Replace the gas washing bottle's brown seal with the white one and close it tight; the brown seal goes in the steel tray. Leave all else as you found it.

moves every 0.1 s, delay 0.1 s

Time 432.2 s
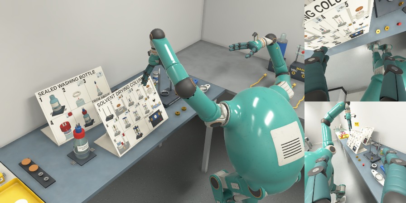C534 R627705689411515456457505590126t500425646i512574647m488574647e714762715 L505707613500600500589500545126t500575645i512426647m488426647e535686556

hold
R500498500 L500499500
R500494499e498495500 L500495500e502494499
R501489499e497491499 L500489499e503487498
R501484499e497486499 L501483499e503482498
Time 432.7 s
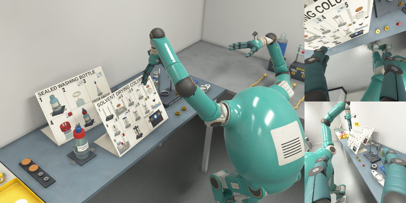C534 R627703689411515456457505590126t500425646i512574647m488574647e714761715 L505705613500600500590500545126t500575645i512426647m488426647e535685556

R500479500e498481499 L501479499e502480500
R500475500e497476500 L500474499501500500500e502478501
R500474500501500500500e497476500 L500474499e502478501
R500475499e497477499 L500475500e501478501
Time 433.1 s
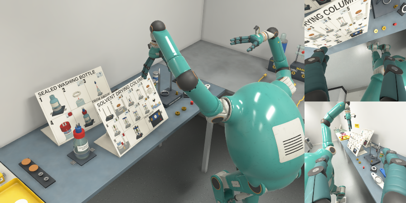C534 R628694689411515456456505590126t500425646i512574647m488574647e713753715 L505695612500600501589500545126t500575645i512426647m488426647e536677556

R500477499e498479498 L500478500e500478500
R500478500e500480497 L500479500e500478499
R500478500e500479497 L500478500500500501500e500478499
R501477500e500479497 L500477500e500479499
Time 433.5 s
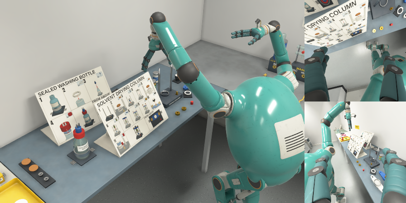C534 R628683688411516456456504590126t500425646i512574647m488574647e711743714 L506685612500600501589500545126t500575645i512426647m488426647e536667556

R501477499500500501500e499479497 L500478499e499479499
R500478499e500480496 L500479499e499479497
R500479499e500479495 L500479499501500500500e498479497
R500478499e500478495 L501478499e498479497
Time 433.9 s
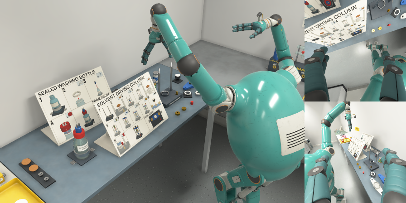C534 R628673688411515456456504590126t500425646i512574647m488574647e711734713 L506676612499600501589500545126t500575645i512426647m488426647e536658556

R501477499501500500500e500477495 L501478499e498479497
R501478500e500477494 L501478499e499478497
R501480500e501479493 L500479499e500477497
R500480499e501479492 L500480499e501477497
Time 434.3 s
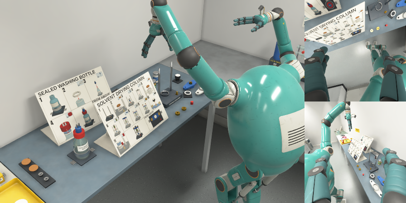C534 R628664687411515456456503590126t500425646i512574647m488574647e711724711 L506666611499600502589500545126t500575645i512426647m488426647e536648554

R500480500e501479491 L500480500e501477497
R500481500e501480489 L500481500e502476497
R500481501e501480488 L499482500e505474497
R499485502e501482486 L499485502e507474499
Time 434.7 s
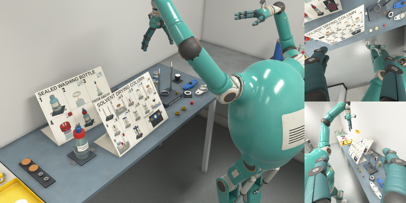C534 R628655687411515456456503590126t500425646i512574647m488574647e711715707 L506657611499600502590500545126t500575645i512426647m488426647e536638553

R498491503499501499500e502487485 L498491503e507476501
R498497504498501499500e501493489 L498497504499500500500e504486504
R498502505498500499500e500500495 L498502504498500499500e499496506
L498503503
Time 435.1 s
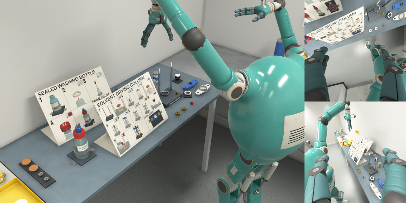C534 R628652688411515456457505590126t500425646i512574647m488574647e712709701 L505654613500600500590500545126t500575645i512426647m488426647e539628554

hold
hold
hold
hold
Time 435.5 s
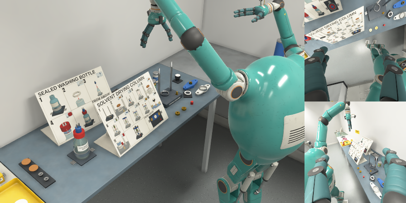C534 R627653689412516456456506590126t500425646i512574647m488574647e711710701 L505655613500600500590500545126t500575645i512426647m488426647e538629555

hold
L500499500
hold
hold
hold
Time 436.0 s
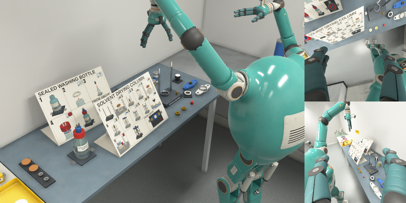C534 R627653689411516456456506590126t500425646i512574647m488574647e712710701 L505655613500600500590500545126t500575645i512426647m488426647e538629555

R493507499501501495500t500506500i500494500m500494500
R485514498501501489500t500512500i500488500m500488500
R478519498502501484500
R475522498502502482500t500510499i500490499m500490499
R474524497502503481500t500507500i500489500m500489500
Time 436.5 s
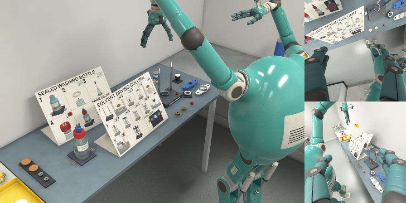C534 R622658689414529457458510590111t500435646i512563647m488563647e710705703 L505654613500600500590500545126t500575645i512426647m488426647e538629555

R475524497502504481500t500506500i500489500m500489500
R475523497503504481500t500505500i500488500m500488500
R474523497503504481500t500506500i500489500m500489500
R474524497503504482500t500507500i500496500m500496500
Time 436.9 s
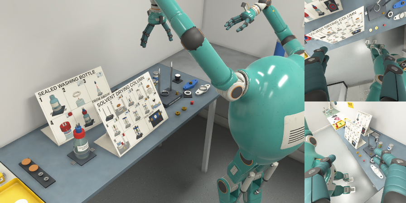C534 R611669688424553463467518593091t500443646i512551647m488551647e704696705 L505654613500600500590500545126t500575645i512426647m488426647e538629555

R474524497503505482500t500508500i500495500m500495500
R474524498504505482500t500509500
R474523497504505483500t500501500i500496500m500496500
R478520497504505485500t500510500i500488499m500488499
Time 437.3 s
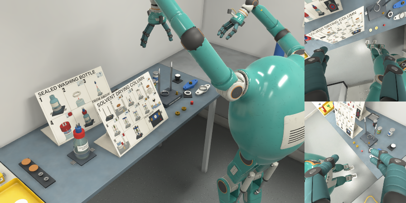C534 R600681687440574470479521595076t500451646i512544647m488544647e692687706 L505654613500600500590500545126t500575645i512426647m488426647e538629555

R483515498503504489500t500502500i500499500m500499500
R491508499502502494500t500499500i500501500m500501500
Rt500499499i500505500m500505500
Ri500503500m500503500
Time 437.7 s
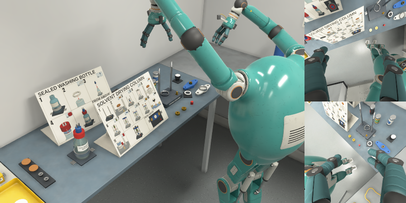C534 R593688686452584476488520597067t500456646i512540647m488540647e682682706 L505654613500600500590500545126t500575645i512426647m488426647e538629555

Rt500502500
R500500500
B501502501
B502504504
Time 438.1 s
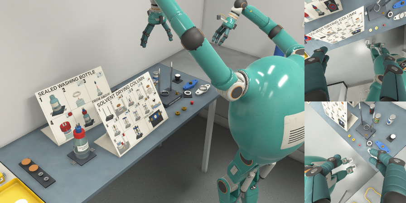C534 R593688686452584476488520597069t500456646i512542647m488542647e682682706 L505654613500600500590500545126t500575645i512426647m488426647e538629555

B503507507
B504510510
B505514512
B506517515
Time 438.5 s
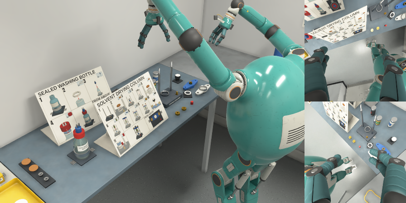C534 R587688685452584475485520597069t500456646i512542647m488542647e677682706 L501654610500600500588500547126t500575645i512426647m488426647e536629553

B507519517
B508521520
B509524522
B510527525
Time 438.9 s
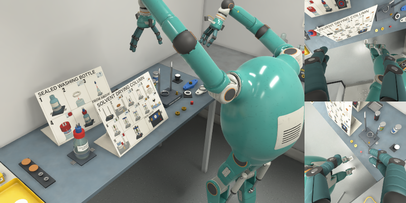C534 R573688681454584473480520596069t500456646i512542647m488542647e663682707 L491654601500600500586500551126t500575645i512426647m488426647e530629547

B511529527
B511531529
B512533530
B513534532
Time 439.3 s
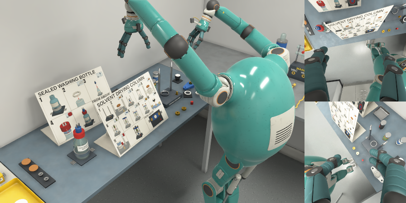C534 R553688673456584469472520594069t500456646i512542647m488542647e641682706 L477654587500600500581500558126t500575645i512426647m488426647e521629536

B513536533
B513537534
B514539535
B514539536
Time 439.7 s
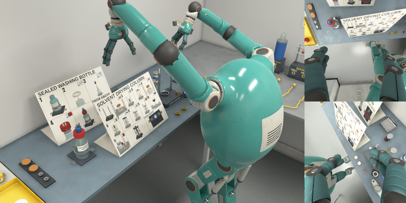C534 R529688661459584465463520591069t500456646i512542647m488542647e613682703 L462654568500600500575500566126t500575645i512426647m488426647e511629522

B514540537
B515541538
B515541537
B515540537
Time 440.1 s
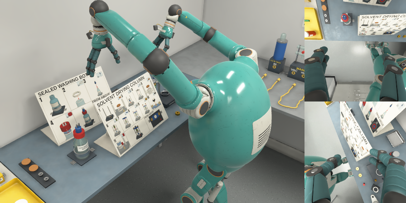C534 R503688645464584460453520586069t500456646i512542647m488542647e583682697 L448654545500600500567500574126t500575645i512426647m488426647e501629505

B514540537
B514540537
B514539536
B514538535
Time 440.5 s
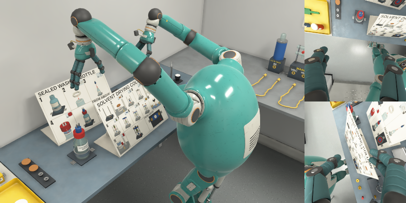C534 R480688627468584457444520580069t500456646i512542647m488542647e553682687 L436654521500600500559500581126t500575645i512426647m488426647e493629488

B513537534
B513535532
B512533531
B512531529
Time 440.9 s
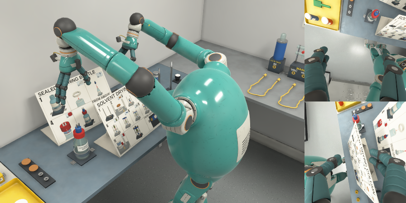C534 R461688608473584454436520574069t500456646i512542647m488542647e527682675 L428654499500600500550500586126t500575645i512426647m488426647e488629471

B511530528
B510528526
B509525523
B509522520
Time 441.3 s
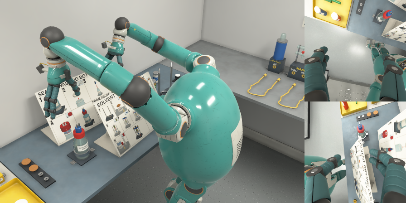C534 R447688592477584452430520569069t500456646i512542647m488542647e507682663 L423655480500600500543500590126t500575645i512426647m488426647e485629456

B508520518
B507517516
B505515514
B504512511
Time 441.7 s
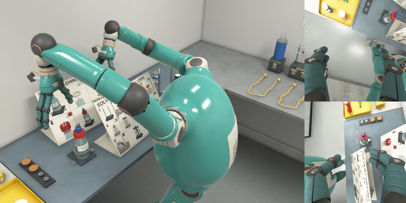C534 R438688581479584451427520565069t500456646i512542647m488542647e494682655 L420654468500600500538500592126t500575645i512426647m488426647e483629447

B503509508
B503505505
hold
hold
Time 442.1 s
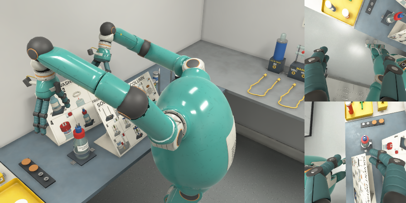C534 R435688576480584450425520563069t500456646i512542647m488542647e488682650 L419654462500600500536500593126t500575645i512426647m488426647e483629442

hold
hold
hold
hold
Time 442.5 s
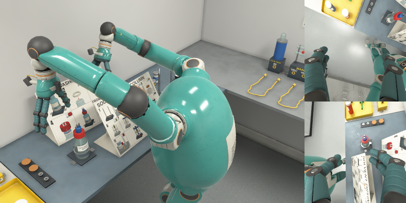C534 R435688576480584450425520563069t500456646i512542647m488542647e488682650 L420654463500600500536500593126t500575645i512426647m488426647e483629442

hold
hold
hold
R495506495502503497500 L500502501502505502500t500497500i500503500m500503500
R489513489505506495500 L500505503505510504500t500489500i500511500m500511500
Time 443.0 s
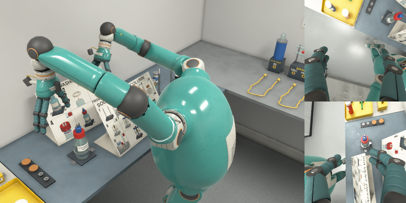C534 R435688576480584450425520563069t500456646i512542647m488542647e488682650 L419654463500600500536500593126t500575645i512426647m488426647e483629442

R483519483507508493500 L499506503507513506500t500488500i500512500m500512500
R480522480509510491500 L499507503507515507500t500489500i500511500m500511500
R478524479510511490500 L499507504508516507500t500492500i500511500m500511500
R478524479510512491500 L500507505508516507500t500494500i500511500m500511500
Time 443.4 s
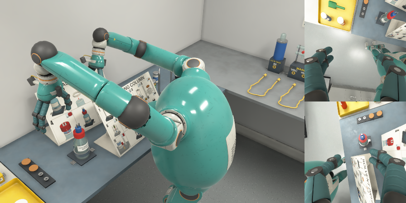C534 R429695570484591461435521573069t500456646i512542647m488542647e482680642 L419657464493599509553496585108t500563646i512438647m488438647e484634434

R479524479510512492500 L500508505508516507500t500495500i500511500m500511500
R479524479510512493500 L500509506508516507500t500494500i500511500m500511500
R479525480510512494500 L498510506508516506500t500493500i500511500m500511500
R480527480511512494500 L498510506507516506500t500492500i500511500m500511500
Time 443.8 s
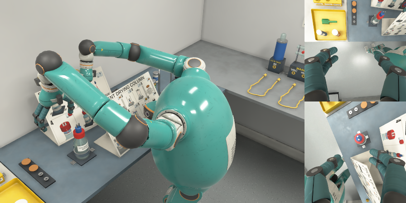C534 R420706562491597477452516586069t500456646i512542647m488542647e474676625 L419660467486596523572494569088t500556646i512451647m488451647e483644425

R481528482511512494500 L498511507507516506500t500492500i500511500m500511500
R482527483511512495500 L498512508508516506500t500491500i500505500m500505500
R488524488509510497500 L497514510508516506500t500491500i500505500m500505500
R493518493506510498500 L496515512508516507500t500491500i500504500m500504500
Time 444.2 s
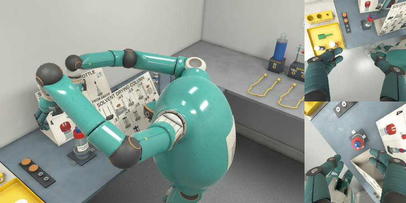C534 R412718554498600494469505595069t500456646i512542647m488542647e469676605 L418665470485592537587494549067t500547646i512462647m488462647e477657419

R497510498502526499500 L494517516508516507500t500491500
R499504500500545499500 L492520520507516506500t500494499i500507499m500507499
R500501501500554500500 L488526525507516506500t500498500i500501500m500501500
R500500500500556500500 L485530530507516506500t500498500
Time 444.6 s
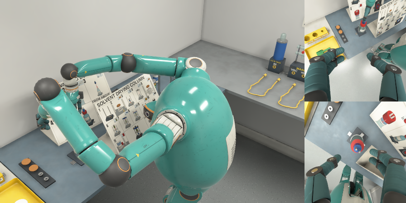C534 R410723553499600500508500600069t500456646i512542647m488542647e468677598 L415672477487585551596499527053t500537646i512466647m488466647e470672417

R500499499499557500500 L482532533507516506500t500499500
R500499500499557499500 L481531535507516506500
R500500501499556499500 L481531535508516506500
R500500500499556500500e500504500 L481530534508516506500
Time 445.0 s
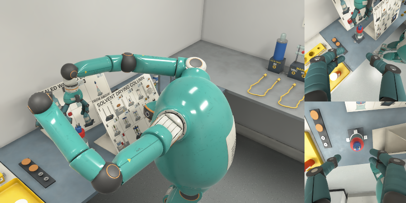C534 R410722553499600500579500561069t500456646i512542647m488542647e468676598 L408685491493579561600506503051t500535646i512467647m488467647e462681419

R500500500499556500500 L481529532507516507500
R500500500499556499500 L483528531506515506500
R500501500499556499500 L488523526505511504500
R500500499500553500500 L492515518503507503500
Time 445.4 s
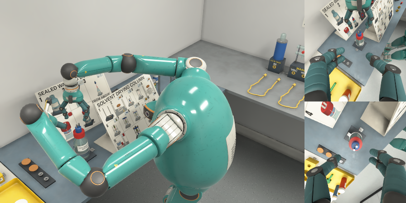C534 R410722553500600500599500484069t500456646i512542647m488542647e468678598 L400697505502572570597516480051t500535646i512467647m488467647e451695428

R500499500500533500500 L496507508502503502500
R500500500500512500500
L501500500500500500500
hold
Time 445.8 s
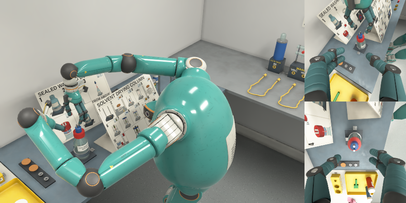C534 R410722553499600500578501438069t500456646i512542647m488542647e469677598 L398701510505569572595519474051t500535646i512467647m488467647e448699431

R500500500 L500500500
hold
hold
R501508501t500505500i500495500m500495500
R501518503500500499500
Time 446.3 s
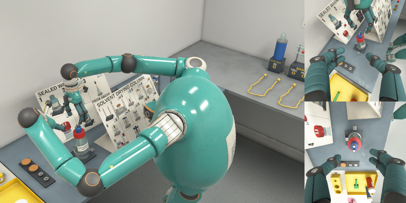C534 R410723553499600500579501438069t500456646i512542647m488542647e469677598 L398701510505569572595519474051t500535646i512467647m488467647e448699431

R501529505
R501536504500500499500t500507499i500495500m500495500
R500536503t500501500i500499500m500499500
R500530501500500499500
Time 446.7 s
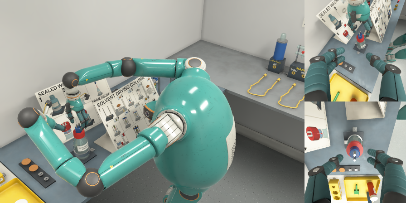C534 R410736555501600500578500438057t500463645i512537647m488537647e468684601 L398701510505569572595519474051t500535646i512467647m488467647e448699431

R500523500
R501518500
R500510500
R500503500
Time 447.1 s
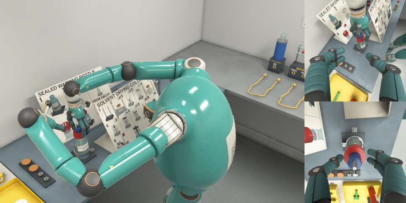C534 R411745555501600500578499438058t500462646i512537647m488537647e468690601 L398701510505569572595519474051t500535646i512467647m488467647e448699431

hold
hold
R499506501t500505500i500495500m500495500
R498511501
R499509500t500505500i500495500m500495500
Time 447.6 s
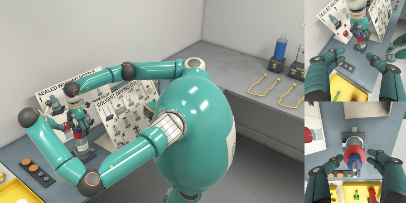C534 R410746555501600500578499438058t500462646i512537647m488537647e468690601 L398701510505569572595519474051t500535646i512467647m488467647e448699431

Rt500505500i500495500m500495500
Rt500501500i500495500m500495500
Rt500502500i500499500m500499500
Rt500513497i500491498m500491498
Rt500526492i500483496m500483496
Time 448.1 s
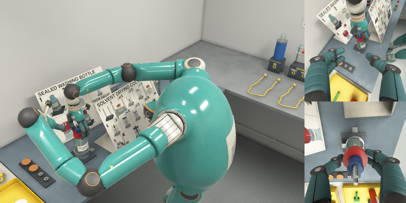C534 R410748555501600500578499438048t500466646i512531647m488531647e468692601 L398701510505569572595519474051t500535646i512467647m488467647e448699431

Rt500533488i500476493m500477493
Rt500530489i500478494
Ri500477494
Rt500528490i500478494m500478494
R500500500500497500500t500526491i500479494m500479494
R500500499500479500500i500480495m500480495
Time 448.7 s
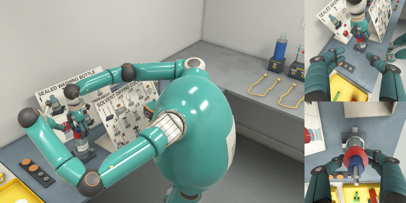C534 R410749555501600500579499438045t500468645i512531646m488531646e468692601 L398701510505569572595519474051t500535646i512467647m488467647e448699431

R500499499500459500500t500525492
R500499499500449501500
R500500500500447501500
R500500500500446500500i500481495m500481495
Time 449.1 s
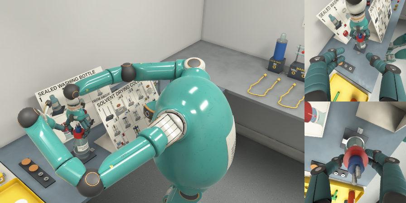C534 R410748555502600501599499483045t500468645i512531646m488531646e468691600 L398701511505569572595519474051t500535646i512467647m488467647e448699431

R500500500500447500500
R500500500499447500500
R500500500499447500500
R500500500499447500500
